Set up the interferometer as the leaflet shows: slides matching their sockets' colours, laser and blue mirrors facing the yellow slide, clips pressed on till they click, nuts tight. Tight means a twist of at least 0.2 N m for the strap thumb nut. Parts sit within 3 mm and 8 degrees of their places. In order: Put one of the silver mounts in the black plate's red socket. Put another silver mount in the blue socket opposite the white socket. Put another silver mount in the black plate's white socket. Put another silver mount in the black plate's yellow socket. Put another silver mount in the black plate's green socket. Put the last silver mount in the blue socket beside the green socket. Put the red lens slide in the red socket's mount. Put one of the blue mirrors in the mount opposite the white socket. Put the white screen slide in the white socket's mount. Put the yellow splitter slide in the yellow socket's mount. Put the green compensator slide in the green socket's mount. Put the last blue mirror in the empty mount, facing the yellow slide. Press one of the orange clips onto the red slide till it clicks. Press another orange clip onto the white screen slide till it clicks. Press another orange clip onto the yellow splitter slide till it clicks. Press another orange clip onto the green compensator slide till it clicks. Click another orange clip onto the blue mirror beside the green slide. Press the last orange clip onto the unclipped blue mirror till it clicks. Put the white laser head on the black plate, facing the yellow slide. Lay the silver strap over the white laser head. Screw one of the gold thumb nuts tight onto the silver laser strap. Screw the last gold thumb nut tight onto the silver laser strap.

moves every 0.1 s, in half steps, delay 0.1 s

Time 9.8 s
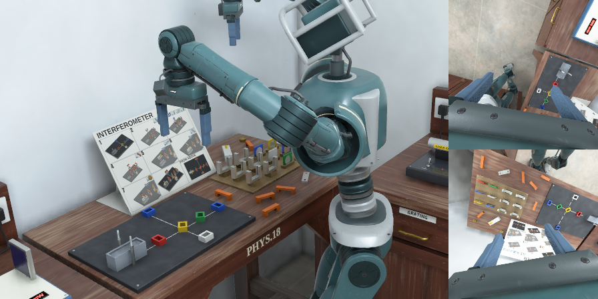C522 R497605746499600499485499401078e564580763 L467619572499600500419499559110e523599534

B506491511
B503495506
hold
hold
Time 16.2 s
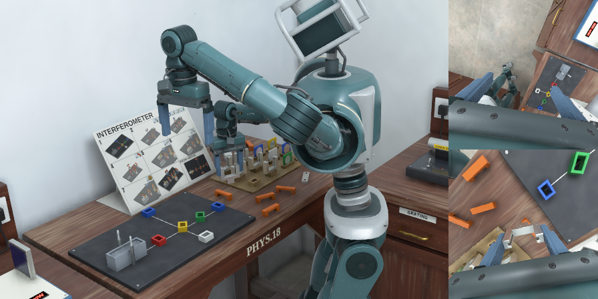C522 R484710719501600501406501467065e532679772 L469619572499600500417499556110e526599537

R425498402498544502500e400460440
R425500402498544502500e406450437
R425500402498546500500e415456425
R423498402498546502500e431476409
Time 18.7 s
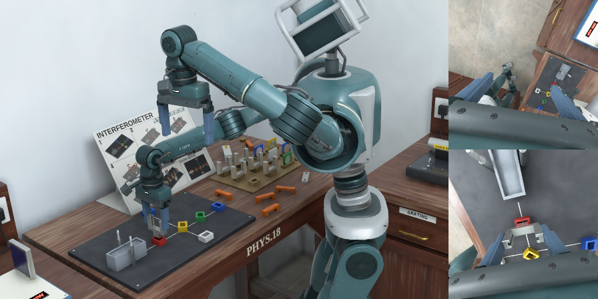C522 R432717653499600499426500567065e490660702 L469619572499600500417499556110e526599537

R500510500
R500508500
R500508500
R500510500
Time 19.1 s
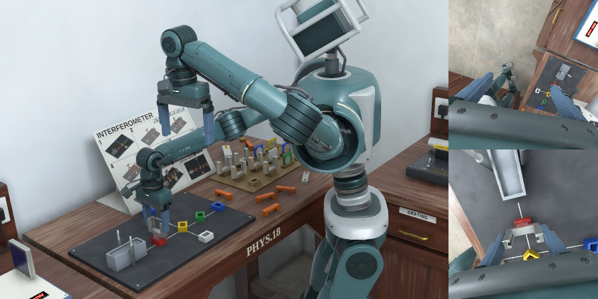C522 R432719653499600499426500567065e491661701 L469619572499600500417499556110e526599537

R500510500
R500508500
R500508500
R500508500
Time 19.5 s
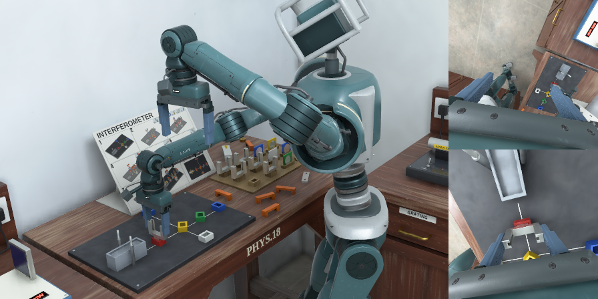C522 R432721653499600499426500567065e491662700 L469619572499600500417499556110e526599537

R500508500
hold
R500502500
hold
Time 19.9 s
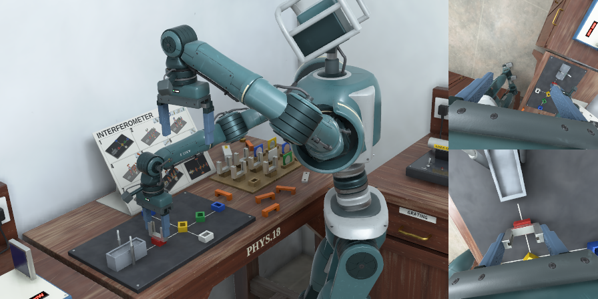C522 R432723653499600499426500567065e491662700 L469619572499600500417499556110e526599537

hold
R500502500500500500513
hold
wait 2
R500500500
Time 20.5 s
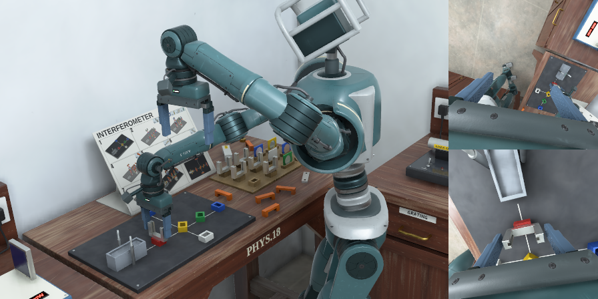C522 R432723653499600499426500567078e491662700 L469619572499600500417499556110e526599537

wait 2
R502470504500498500500
R507440513500494500500
R521444542500482500500
R539466571500470498500e500524604
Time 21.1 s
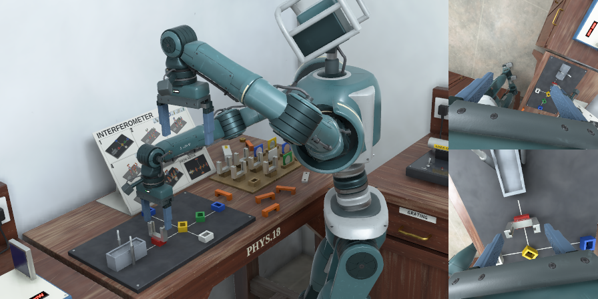C522 R433715655499600499424500564078e490661704 L469619572499600500417499556110e526599537

R551482592500462498500
R556490603500458498500
R560496607500456498500
R562500609500454498500
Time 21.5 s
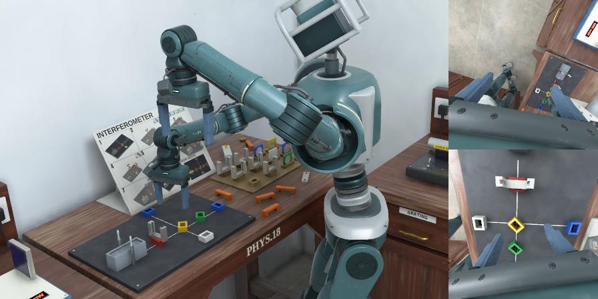C522 R445711675499600499408500540078e492666729 L469619572499600500417499556110e526599537

R562500609500454498500
R562502609500454498500
R560502609502454498500
R560500609502454498500
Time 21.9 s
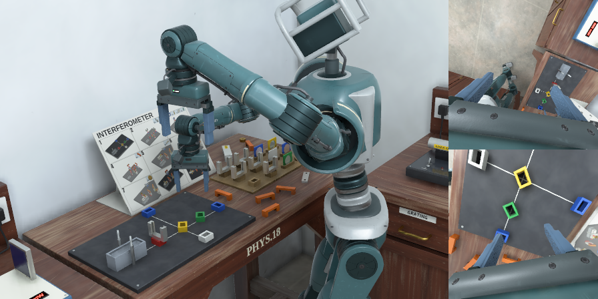C522 R458711698499600499400499507078e503666754 L469619572499600500417499556110e526599537

R560500607500454498500
R560500609500454498500
R560502609500456498500
R560500609500456498500
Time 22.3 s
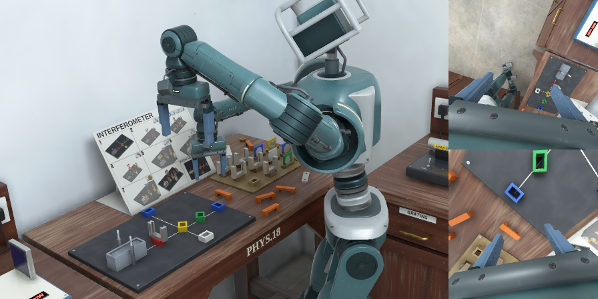C522 R472711721500600500404500473078e521662774 L469619572499600500417499556110e526599537

R558500607500454498500
R558504605502454500500
R555508598502458500500
R550512588500464498500
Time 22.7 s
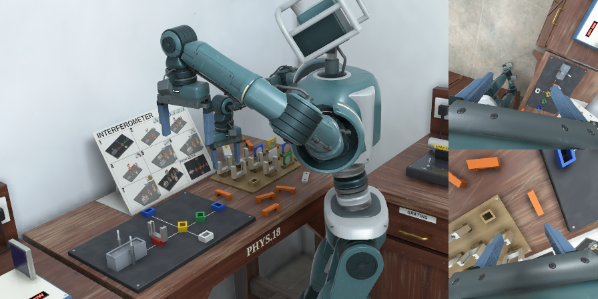C522 R485711744500600500418500443078e543653788 L469619572499600500417499556110e526599537

R539514571500470498500
R528514554500476500500
R518510533500486500500
hold
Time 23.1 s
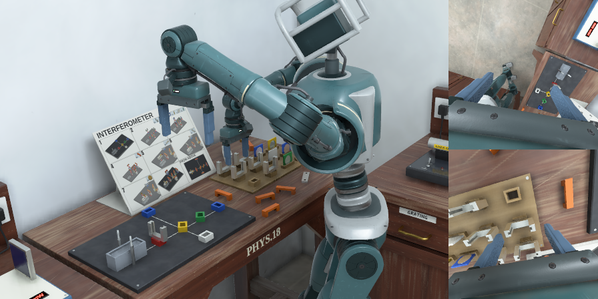C522 R493714758500600500432500427078e558645792 L469619572499600500417499556110e526599537

hold
R500500500
hold
R500506500
R500526500
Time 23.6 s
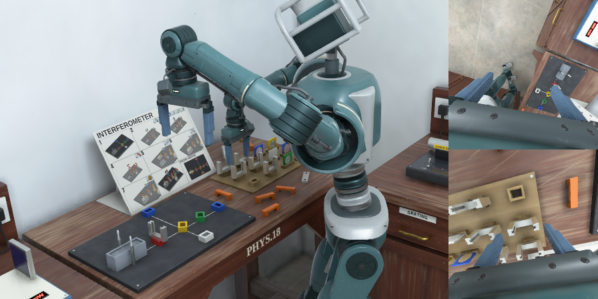C522 R494714759500600500432500426078e560644792 L469619572499600500417499556110e526599537

R500544500
R500546500
R500536500
R500520500
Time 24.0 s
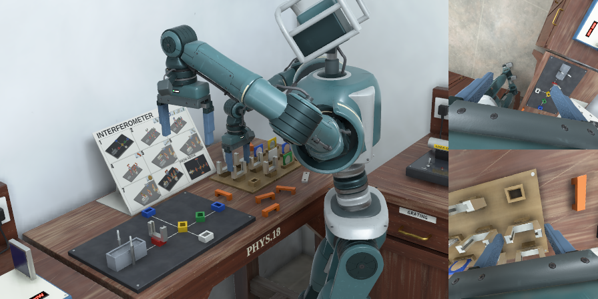C522 R494722759500600500432500427078e558646791 L469619572499600500417499556110e526599537

R500506500502498500500
hold
hold
R500498500500500500460
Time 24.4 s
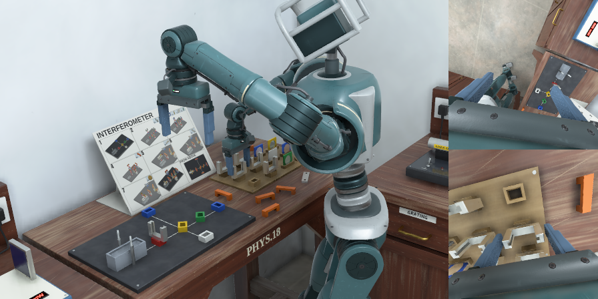C522 R494725759500600501433501426078e557647791 L469619572499600500417499556110e526599537

R500500500500500500460
R500500500500500500460
R500500500500500500460
R500500500500500500490
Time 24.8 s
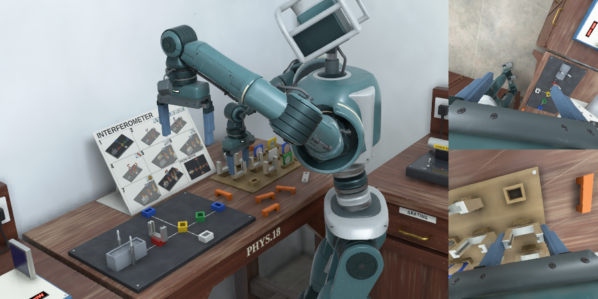C522 R494725759500600501433501426066e557647791 L469619572499600500417499556110e526599537

R500500500500500500490
R500500500500500500490
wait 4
R496468496
R489436491
R468420474
R447422456
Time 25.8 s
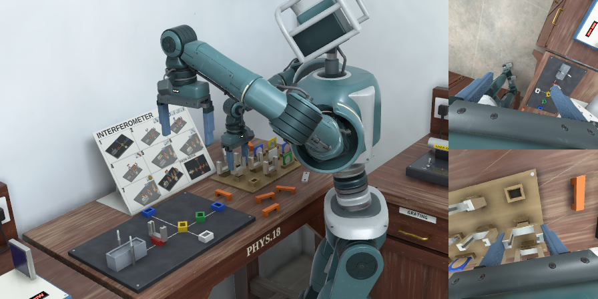C522 R493718758500600501433501426065e558646791 L469619572499600500417499556110e526599537

R428444440
R417472432500502500500
R413490425
R411496425500500502500
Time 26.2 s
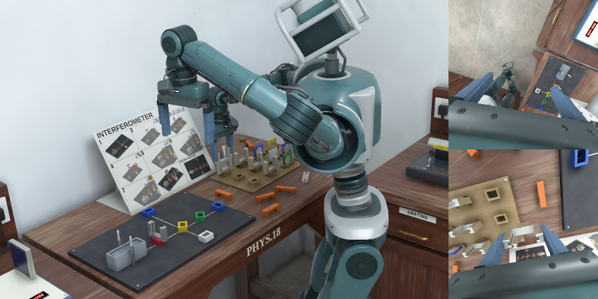C522 R478706747501600501433501426065e541652787 L469619572499600500417499556110e526599537

R411500425
R409500425
R410500423
R412498423
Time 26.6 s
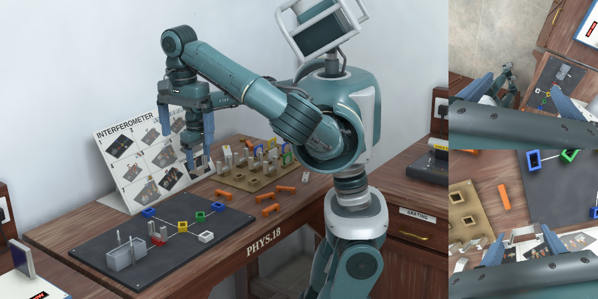C522 R458705731501600501433501426065e519659774 L469619572499600500417499556110e526599537

R411500425
R409500425
R411502425
R415508429
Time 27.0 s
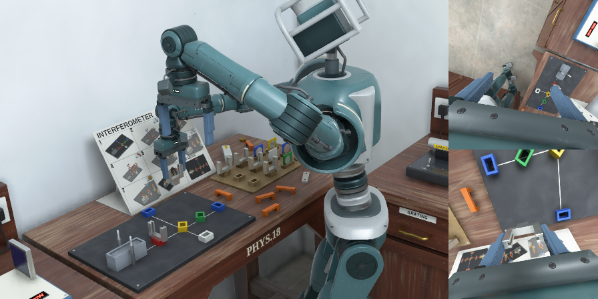C522 R439705714501600500432501426065e501658755 L469619572499600500417499556110e526599537

R426524440
R439538453
R458542469
R473538480
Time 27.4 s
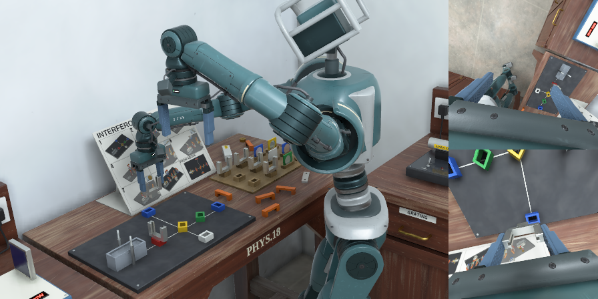C522 R423709701501600500432501426065e490656733 L468619572499600500417499556110e526599537

R486524493
hold
hold
R500500500
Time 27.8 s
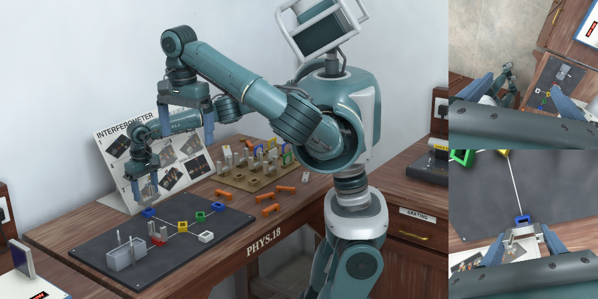C522 R419715698500600500433500426065e489656726 L468619572499600500417499556110e526599537

hold
hold
R500504500498500500500
R500510500
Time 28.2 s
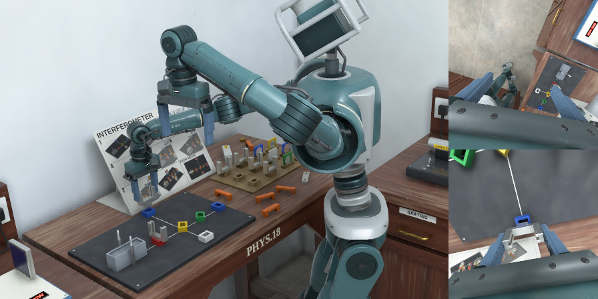C522 R419715698500600500432500426065e489656726 L468619572499600500417499556110e526599537

R500512500
R500510498
R500510498
R500510498
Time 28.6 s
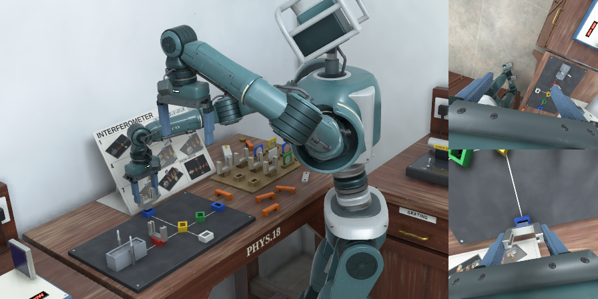C522 R419717698500600499432500426065e489657726 L468619572499600500417499556110e526599537

R500510500
R500510500
R500510500
R498510498
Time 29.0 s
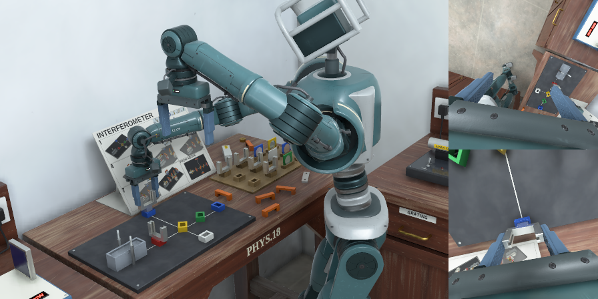C522 R419719698500600500432500426065e489658725 L469619572499600500417499556110e526599537

R498508498
R500508498
R500508498
R498508500
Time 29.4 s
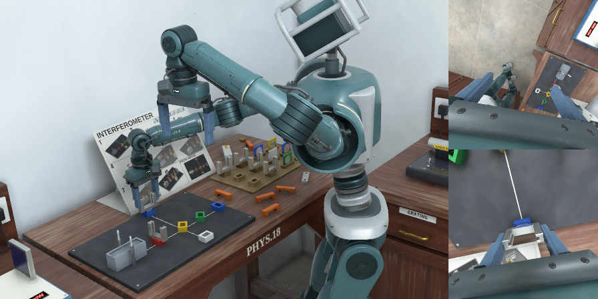C522 R419721698500600500433500426065e489659724 L469619572499600500417499556110e526599537

R498506500
hold
hold
R500502498498500500513
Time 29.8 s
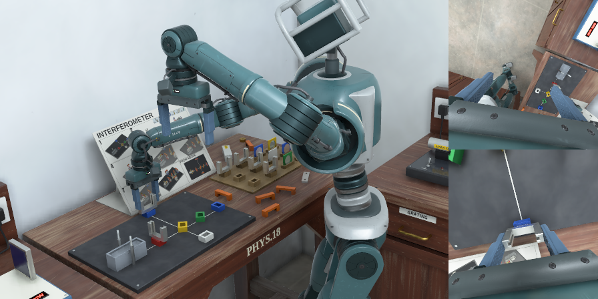C522 R419722698500600500433500426065e489659723 L469619572499600500417499556110e526599537

hold
R500502500500500500500
hold
hold
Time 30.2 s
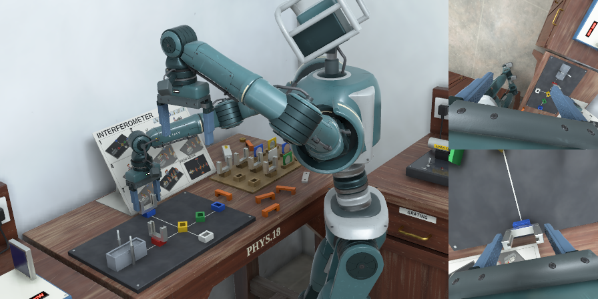C522 R419723698500600499433500426078e489659723 L469619572499600500417499556110e526599537

hold
R502466504
R507434511
R529432538
R553448564
